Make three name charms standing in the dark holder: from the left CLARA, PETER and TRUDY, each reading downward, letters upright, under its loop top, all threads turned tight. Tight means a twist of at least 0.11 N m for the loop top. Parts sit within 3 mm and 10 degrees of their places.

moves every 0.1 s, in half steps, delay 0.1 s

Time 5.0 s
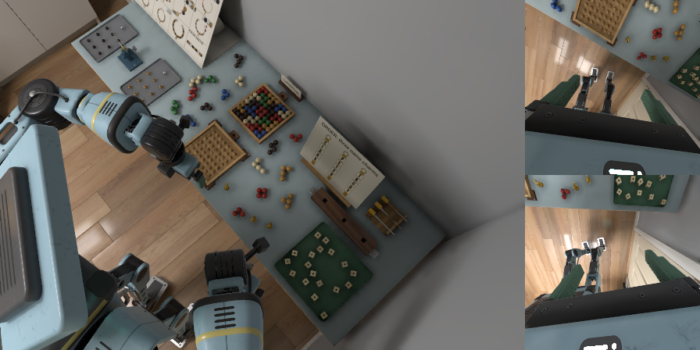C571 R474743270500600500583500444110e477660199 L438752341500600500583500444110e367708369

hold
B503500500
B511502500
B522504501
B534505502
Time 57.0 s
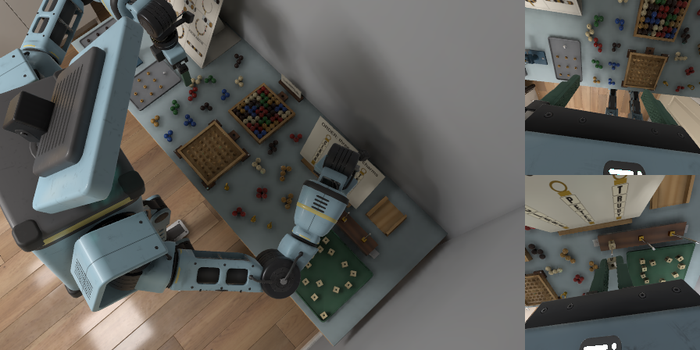C571 R537784341501600500572499431015e497747275 L429752421500600500557500418110e367712464

R500516500
R500532500e498506494
R497532499
R499526498
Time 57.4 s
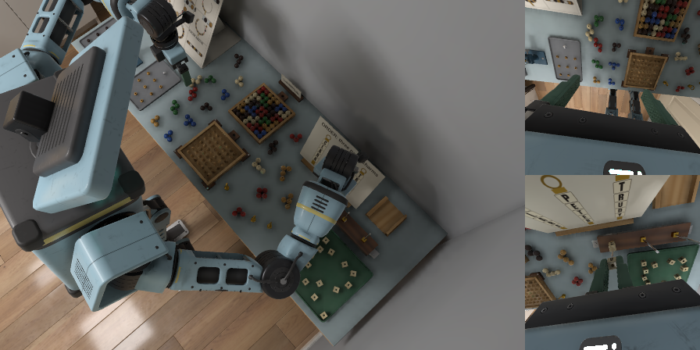C571 R537789341501600500572499431015e497748275 L429752421500600500557500418110e367712464

R500540500
R500560500
R500560500500498500500
R502548499
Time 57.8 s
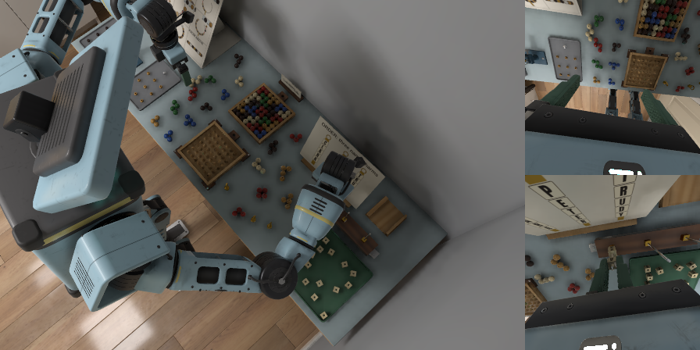C571 R537800341501600500572499431015e495752275 L429752421500600500557500418110e367712464

R500526500
hold
hold
hold
R500500500500500500510
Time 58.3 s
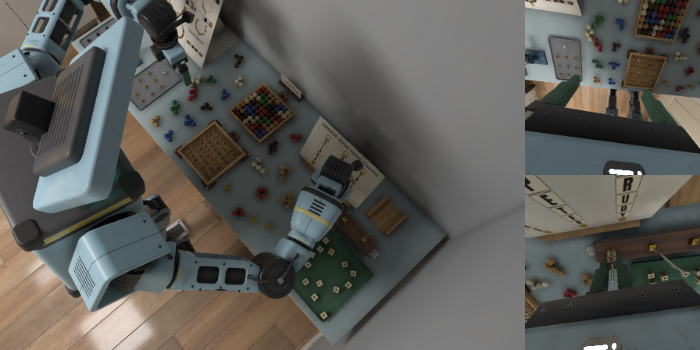C571 R537803341501600500573499431015e494753275 L429752421500600500557500418110e367712464

R500500500500500500508
hold
hold
hold
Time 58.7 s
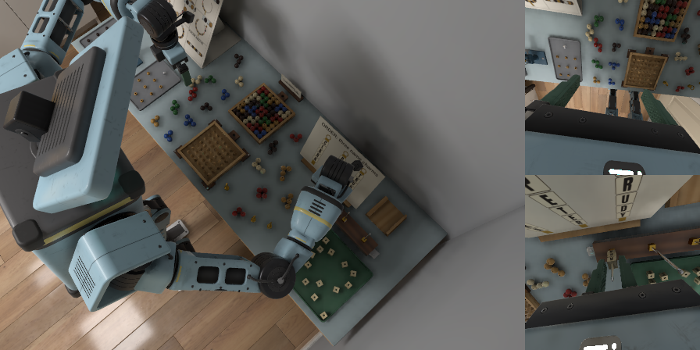C571 R537803341501600500573499431023e494753275 L429752421500600500557500418110e367712464

hold
R484494483
R470488465500502500500
R477490436500512500500
R495500413500524500500
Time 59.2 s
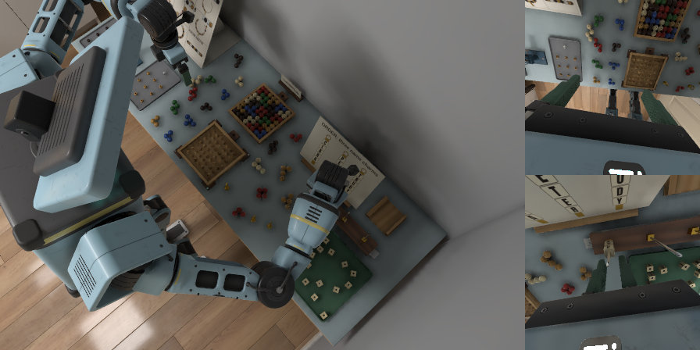C571 R533801333501600500570499428023e493754265 L429752421500600500557500418110e367712464

R520512402499532503500
R541518399499538503500
R550520400500540500500
R550522400500542500500
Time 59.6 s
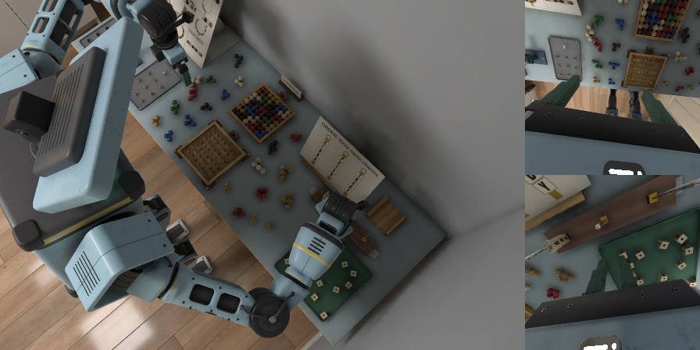C571 R541806308500600500544500410023e489752251 L429752421500600500557500418110e367712464

R548522405500540500500e492484462
R542520416500534500500
R531520436497526499500
R516522462497514499500
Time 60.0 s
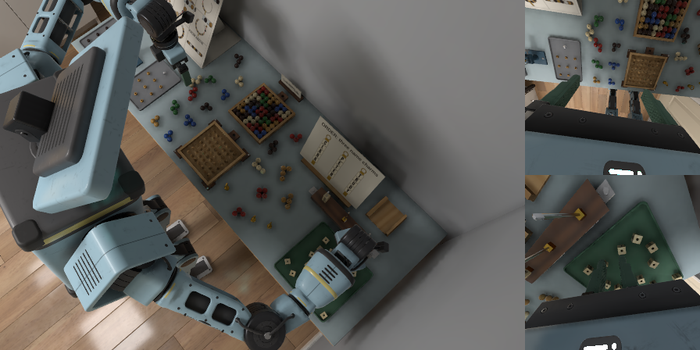C571 R548810293500600500523500403023e488750245 L429752421500600500557500418110e367712464

R509512485500506500500
hold
hold
hold
hold
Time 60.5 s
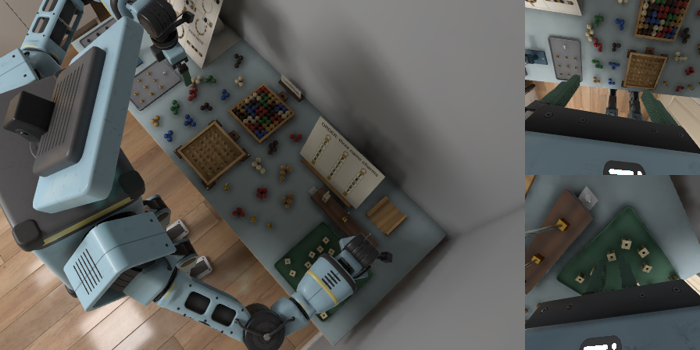C571 R550812291500600500520500402023e487750245 L429752421500600500557500418110e367712464

R501516502
R502532504
R499534503
R500526500
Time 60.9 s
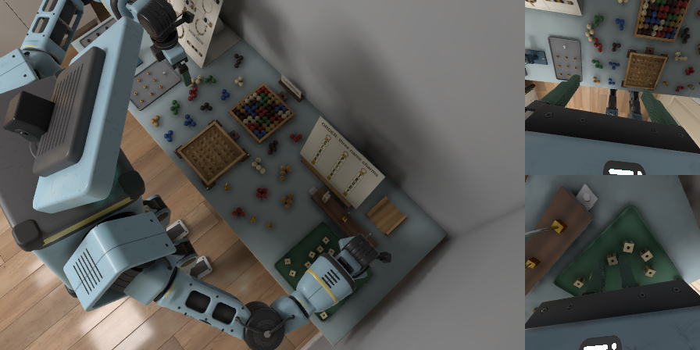C571 R550817291499600500520500402023e487752246 L429752421500600500557500418110e367712464

R500514500
hold
hold
R500500500499500498477
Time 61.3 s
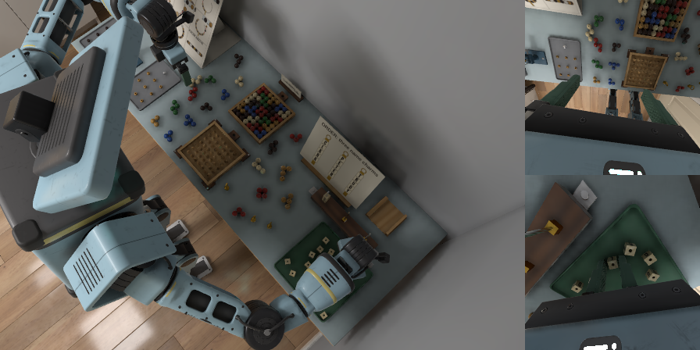C571 R550819291500600500520500402023e487753247 L429752421500600500557500418110e367712464

hold
hold
hold
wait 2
R501472502
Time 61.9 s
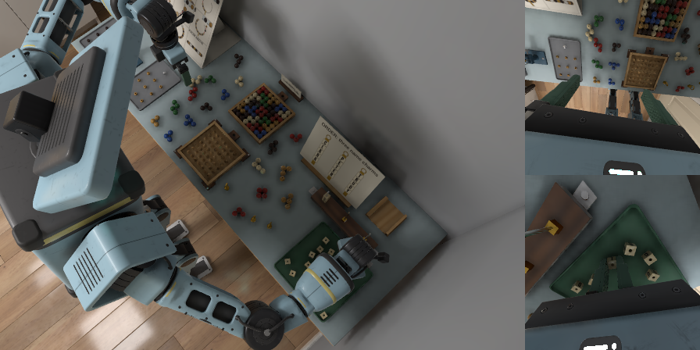C571 R550819291500600500520499402015e487753247 L429752421500600500557500418110e367712464

R500444509501496502500
R490426537501484502500
R479422568500472500500
R474426590500462500500
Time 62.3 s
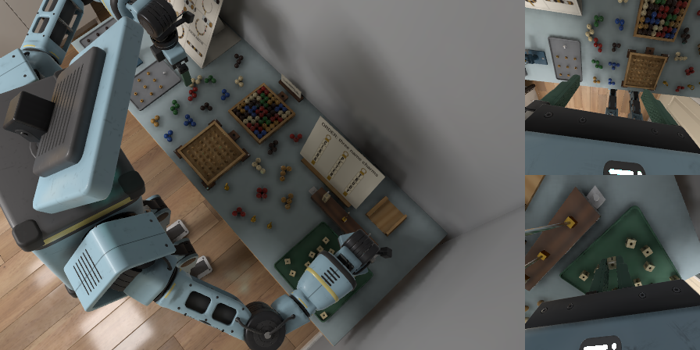C571 R548806297500600500529500404015e489749247 L429752421500600500557500418110e367712464

R472434602501456502500
R469438605501456502500
R469440605500458500500e524486566
R472448606502462499500
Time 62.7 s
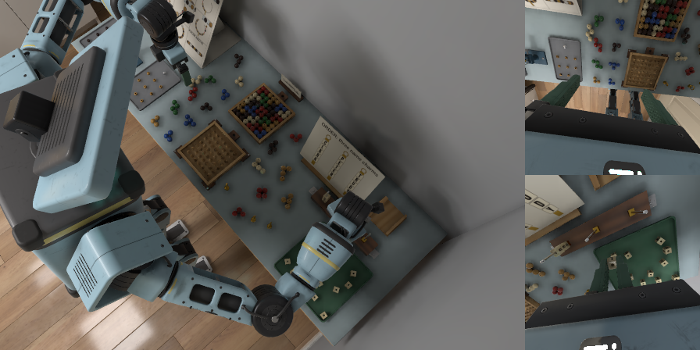C571 R542791319501600500558500418015e495747260 L429752421500600500557500418110e367712464

R474462601502468499500
R480480579500482500500
R488494553500494500500
R495502528
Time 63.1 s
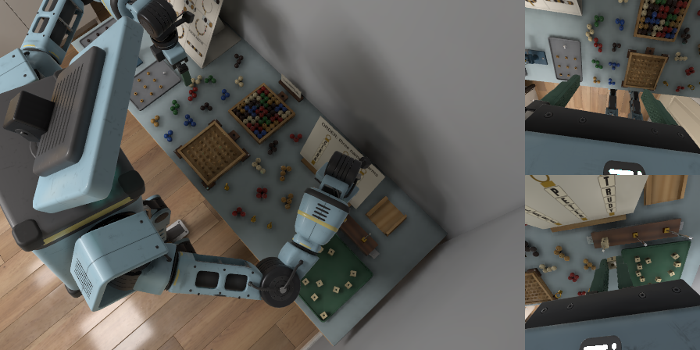C571 R537783338501600500573499431015e497746274 L429752421500600500557500418110e367712464

hold
hold
hold
hold
R500514500
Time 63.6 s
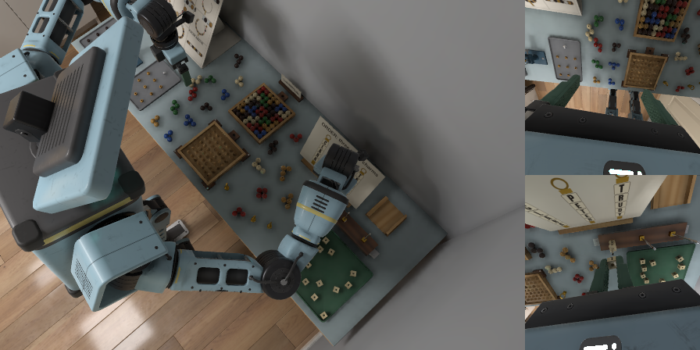C571 R537784341501600500573499431015e497746275 L429752421500600500557500418110e367712464

R503528501500502500500
R503530501
R501524502500502500500
R500532500
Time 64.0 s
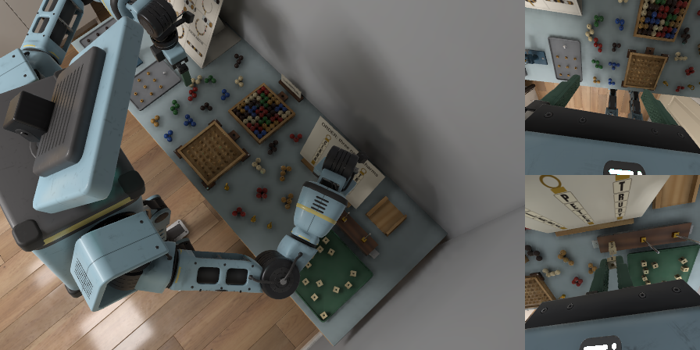C571 R537789341501600500572499431015e496748275 L429752421500600500557500418110e367712464

R499542498
R500542500
R500536500
R500522500
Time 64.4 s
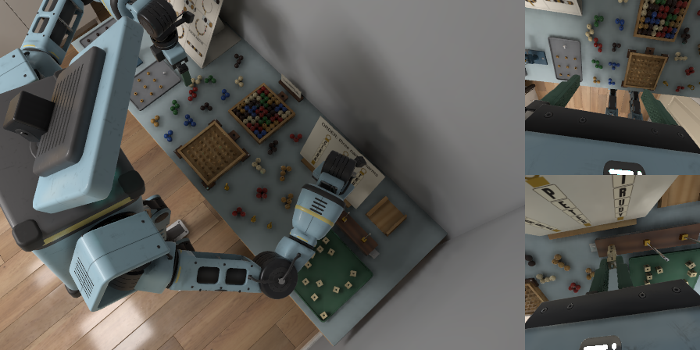C571 R537797341501600500572500430015e495752275 L429752421500600500557500418110e367712464

hold
hold
R500502500500500500510
R500502500500500500508
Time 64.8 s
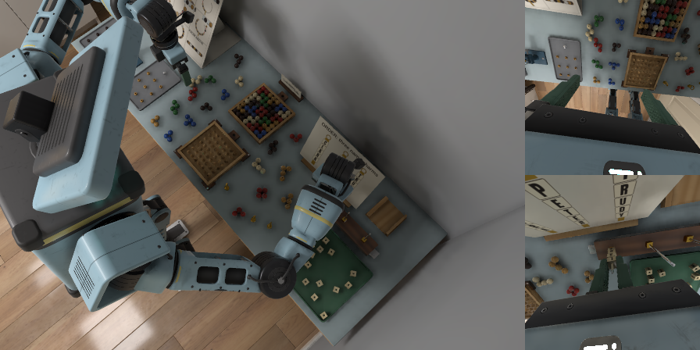C571 R537799341501600500572499430015e495752275 L429752421500600500557500418110e367712464

R500500500
hold
hold
hold
R483496486
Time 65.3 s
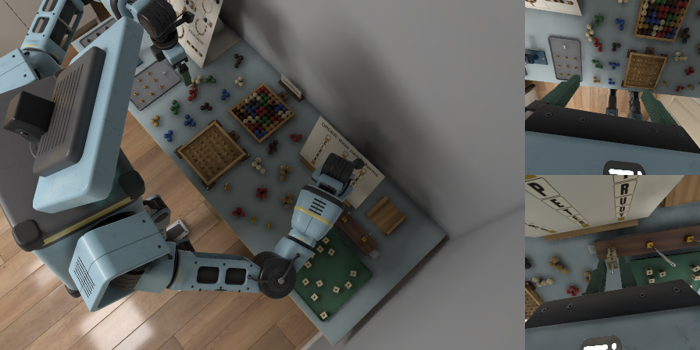C571 R537799341501600500572500430023e495752275 L429752421500600500557500418110e367712464

R467492464
R473502433500494500500
R489516409501490502500
R513530399499486503500e487486414
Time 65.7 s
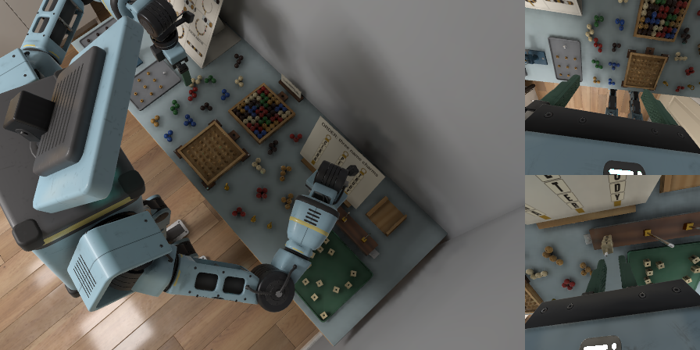C571 R532799330501600501574499432023e492753260 L429752421500600500557500418110e367712464

R530536398498484501500
R534538402498484501500
R533536411500486500500
R524532435500490500500
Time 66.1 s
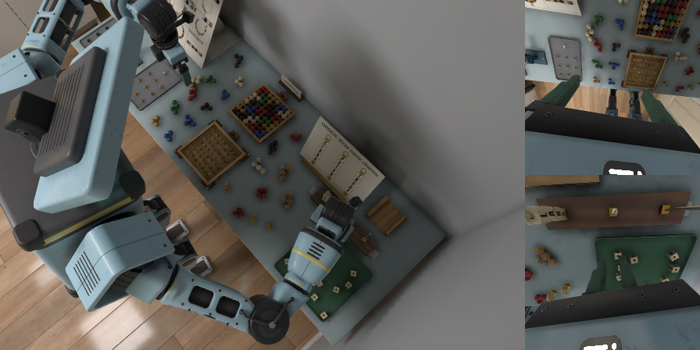C571 R538808308500600500581500441023e489750246 L429752421500600500557500418110e367712464

R514526461
R506516484500498500500
hold
R500500500
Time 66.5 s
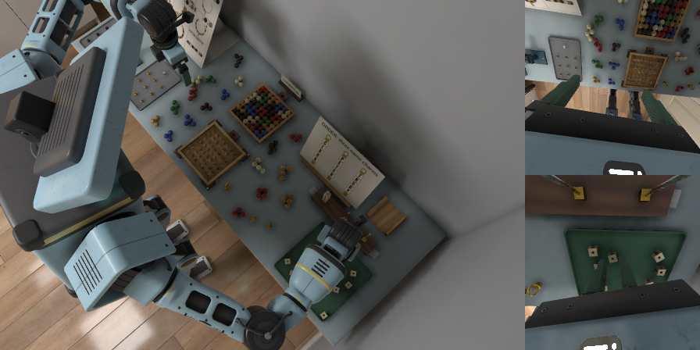C571 R540812301500600500583500444023e487750244 L429752421500600500557500418110e367712464

hold
hold
R497516499498498501500
R497530497
R497532499500498500500
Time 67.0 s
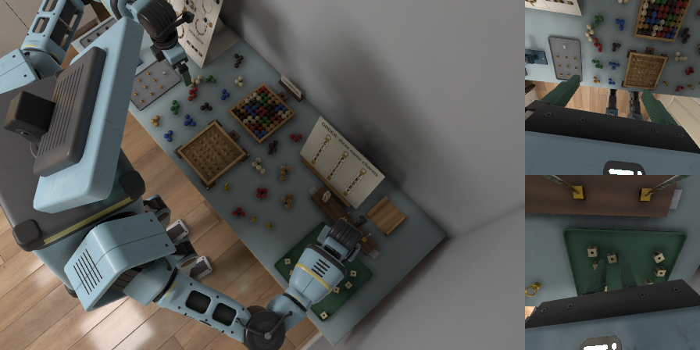C571 R540815301500600499584500445023e487751245 L429752421500600500557500418110e367712464

R499522498
R499512498
R500504500
hold
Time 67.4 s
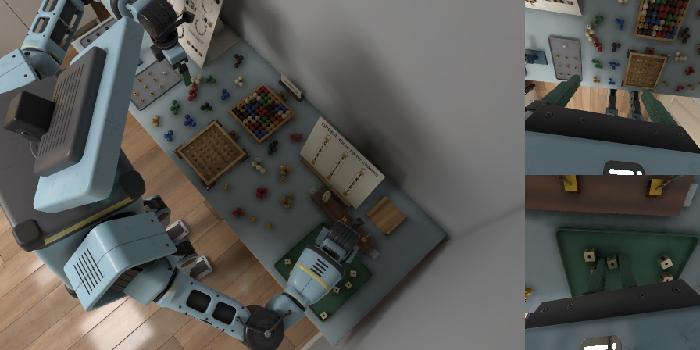C571 R540819301500600500584500446023e487752245 L429752421500600500557500418110e367712464

R500500500500500500477
hold
hold
hold
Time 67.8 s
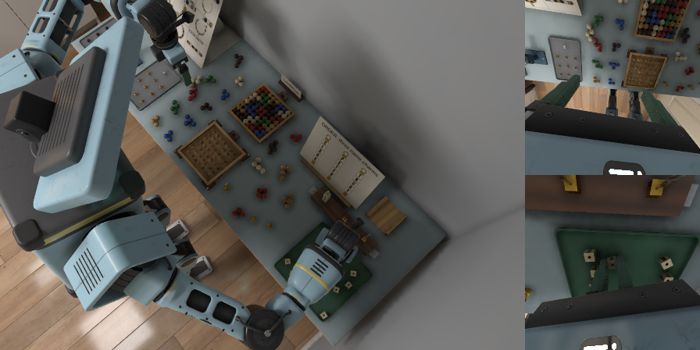C571 R540819301500600500584500446015e487752245 L429752421500600500557500418110e367712464

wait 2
R501476502
R501452506
R498430525500504500500
R495420548501508502500
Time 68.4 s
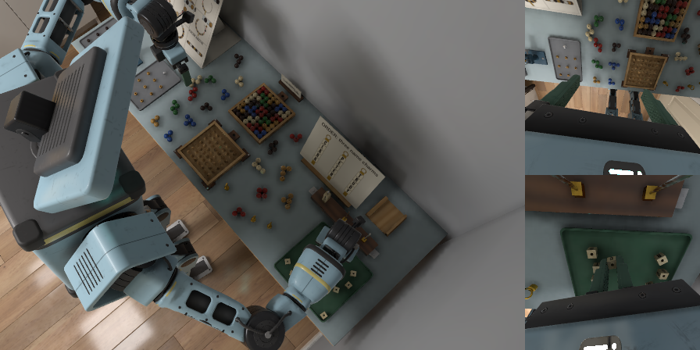C571 R540812302500600500584500445015e488749245 L429752421500600500557500418110e367712464

R494422570500512500500
R490430583500514500500
R489432590500516500500
R491436589500516500500
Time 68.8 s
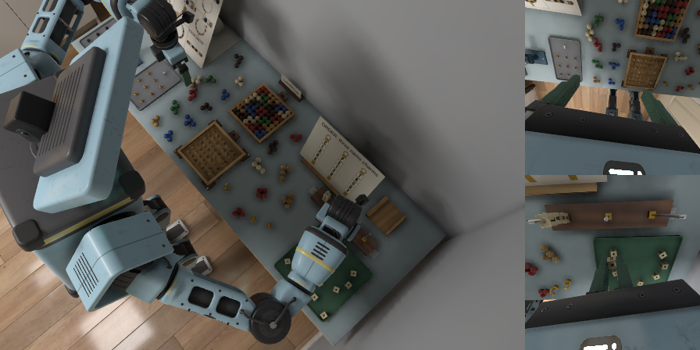C571 R538794317501600500578500437015e493748256 L429752421500600500557500418110e367712464

R492448591500512500500e521486578
R494464586500508500500
R497480569
R498498546500502500500
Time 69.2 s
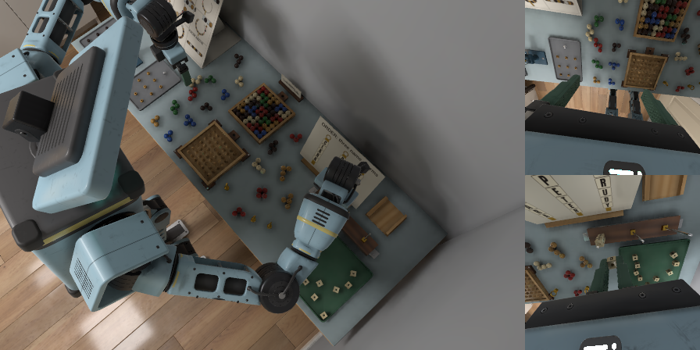C571 R537784336501600500572499431015e497746273 L429752421500600500557500418110e367712464

R500500524
R499500507502500499500
hold
hold
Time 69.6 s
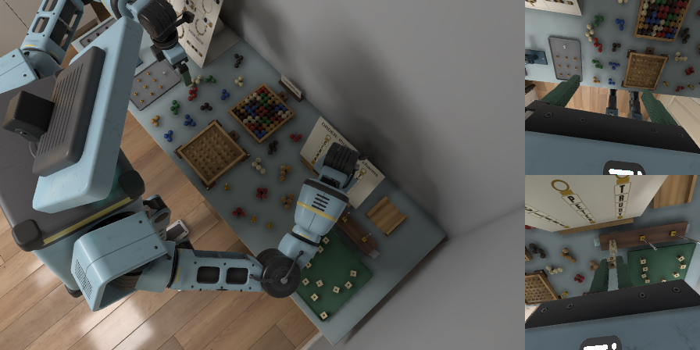C571 R537784341501600500572499431015e497746275 L429752421500600500557500418110e367712464

hold
R501518497
R501532497
R501532497
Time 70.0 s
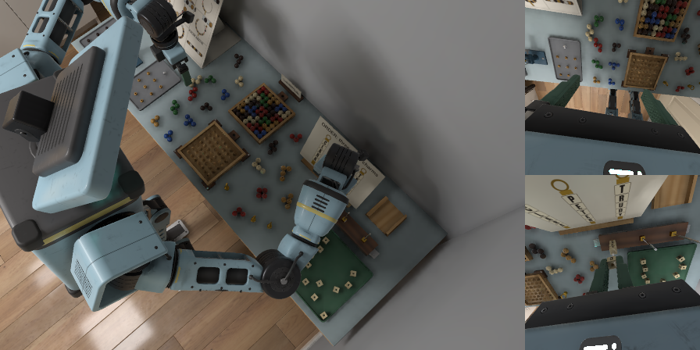C571 R537786341501600500572500431015e497747275 L429752421500600500557500418110e367712464

R502526499
R499532498
R500536500
R500522500
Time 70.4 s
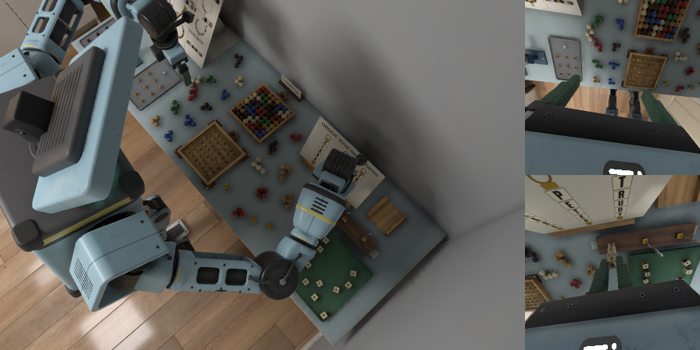C571 R537794341501600500572500431015e496750275 L429752421500600500557500418110e367712464

R500506500
hold
hold
R500500500500500500510
R500500500500500500508
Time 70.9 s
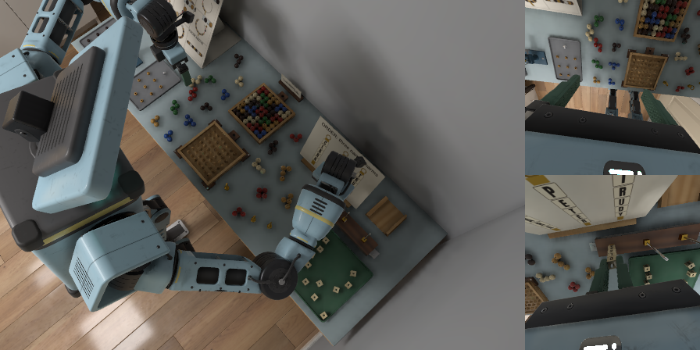C571 R537795340501600501572500431015e495750275 L429752421500600500557500418110e367712464

hold
hold
hold
hold
R479496481
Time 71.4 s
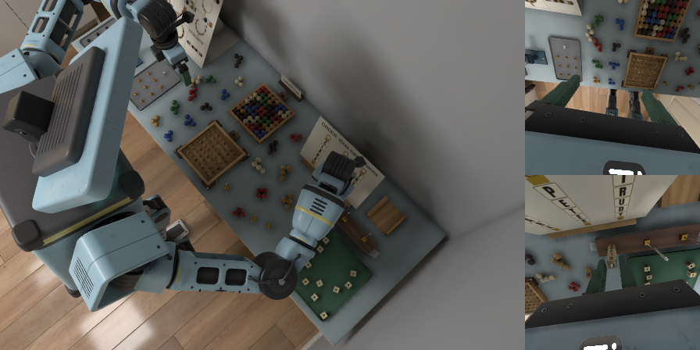C571 R537795341501600501572500431023e495750275 L429752421500600500557500418110e367712464

R464492457500498500500
R484502424500486500500
R513518400500474500500
R539528389501468502500
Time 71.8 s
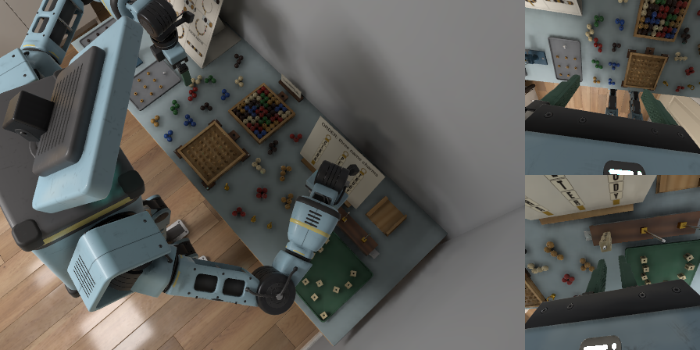C571 R533795328501600500577499436023e493750259 L429752421500600500557500418110e367712464

R554534389499466503500
R561536390498464501500
R560536393500464500500
R557534395500464500500
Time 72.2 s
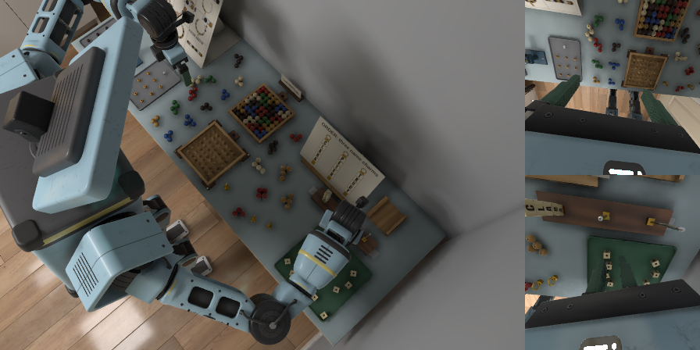C571 R546804301500600500592500462023e490747247 L429752421500600500557500418110e367712464

R553532401500466500500e497484477
R541530428497476499500
R525526457497486499500
R510518483499492498500
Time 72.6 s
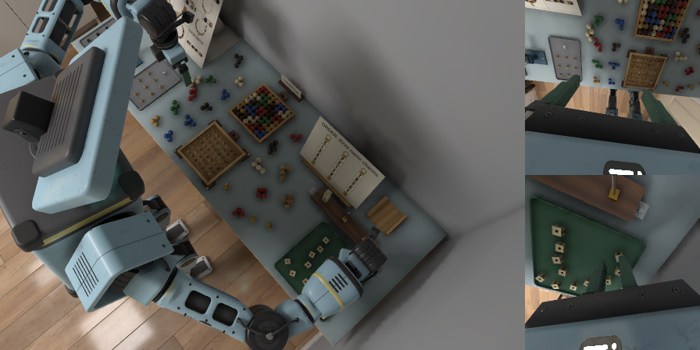C571 R555811286499600500598501479023e490746245 L429752421500600500557500418110e367712464

R502506495
hold
hold
hold
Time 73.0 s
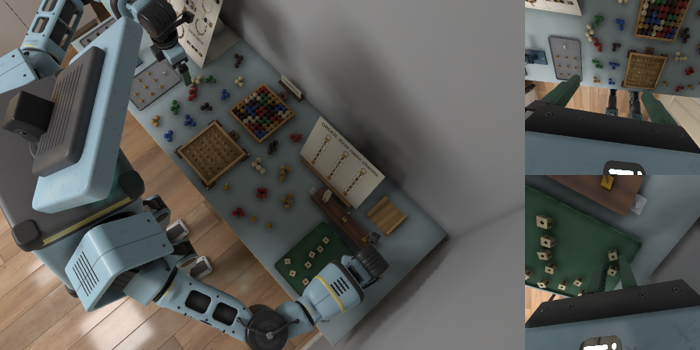C571 R555812284500600500598500481023e489746244 L429752421500600500557500418110e367712464

R502516499
R503532501500498500500
R501534502
R500524500
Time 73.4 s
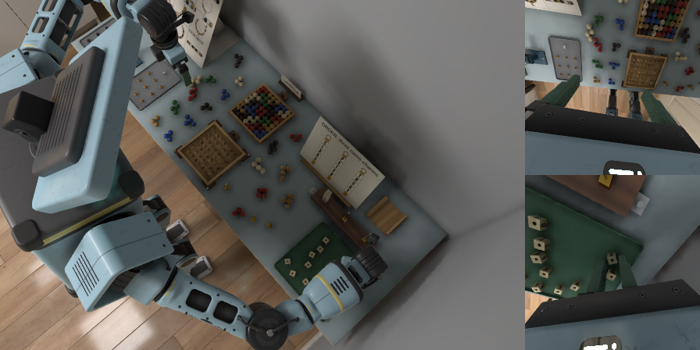C571 R556818284500600500598500482023e489748246 L429752421500600500557500418110e367712464

R500514500
hold
hold
R500498500500500500477
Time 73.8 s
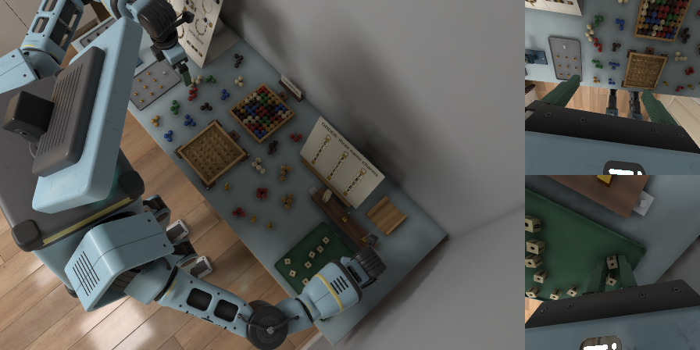C571 R556819284500600500598500482023e489749247 L429752421500600500557500418110e367712464

hold
R500500500
hold
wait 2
R500476500
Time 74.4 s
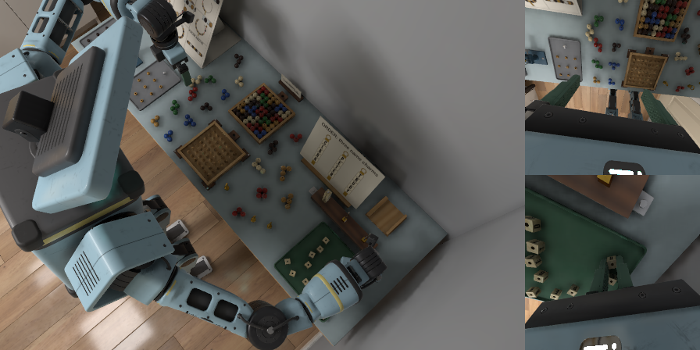C571 R556819284500600500598500482015e489749247 L429752421500600500557500418110e367712464

R501450506500502500500
R498428525500514500500
R493420549501526502500
R491422569501536502500
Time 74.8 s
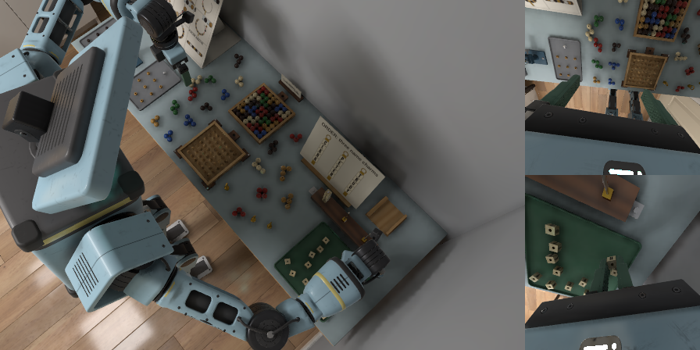C571 R555804290500600500596500472015e491745246 L429752421500600500557500418110e367712464

R487430586500544500500
R487434591502548499500
R487434591502546499500
R487446591500538500500e522490560
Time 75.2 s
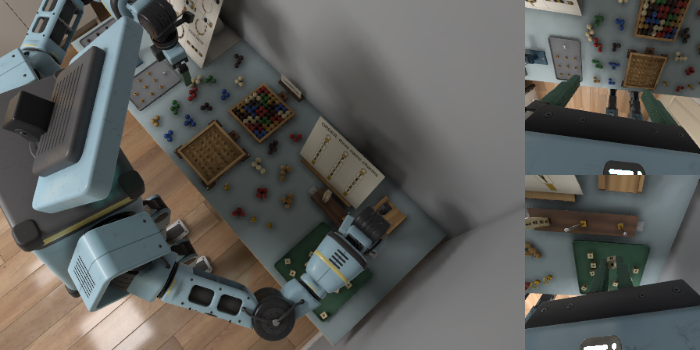C571 R552789309501600501581500441015e495743256 L429752421500600500557500418110e367712464

R490462587500530500500
R495482568501518502500
R498496546
R499502522
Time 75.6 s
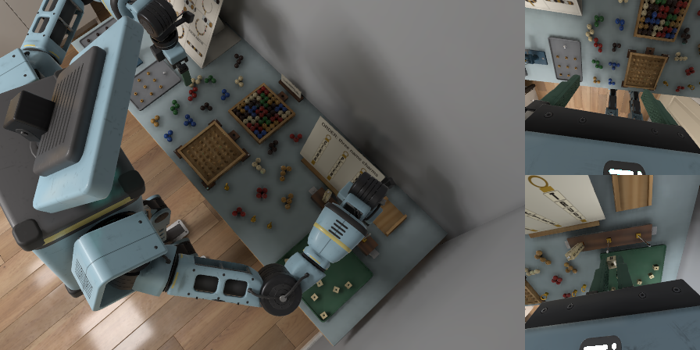C571 R551784325500600501571500430015e498742268 L429752421500600500557500418110e367712464

hold
R500500500
hold
hold
R500516500499500498500
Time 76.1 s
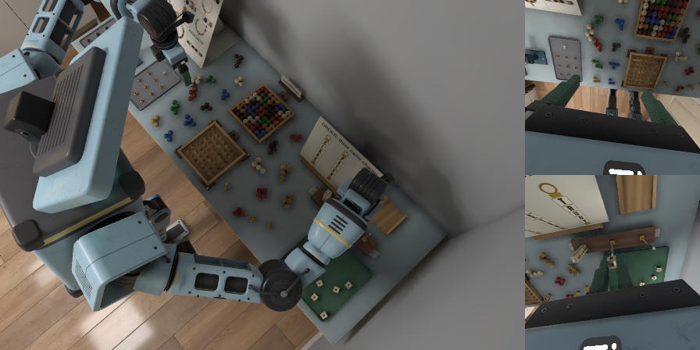C571 R551784325500600501571500430015e498742268 L429752421500600500557500418110e367712464

R497532499
R497532499
R499526498
R502538499
